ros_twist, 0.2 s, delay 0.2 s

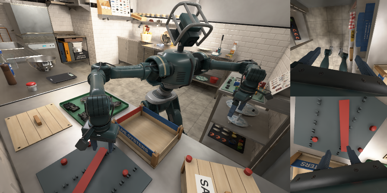R 294 -636 110, -9 1 -100, -63 -78 5, 50. L 463 36 153, 0 0 -100, 0 -100 0, 110. Base. Camera 636 -716 543, -69 52 -51, 56 82 8

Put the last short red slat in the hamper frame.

right_twist: {linear: {x: -0.006, y: -0.019, z: -0.074}, angular: {x: -0.02, y: 0.03, z: -0.11}}
right_gripper: {position: 0.050}
left_twist: {linear: {x: 0.000, y: 0.000, z: 0.000}, angular: {x: 0.00, y: 0.00, z: 0.00}}
left_gripper: {position: 0.110}
cmd_vel: {linear: {x: 0.000, y: 0.000}, angular: {z: 0.00}}
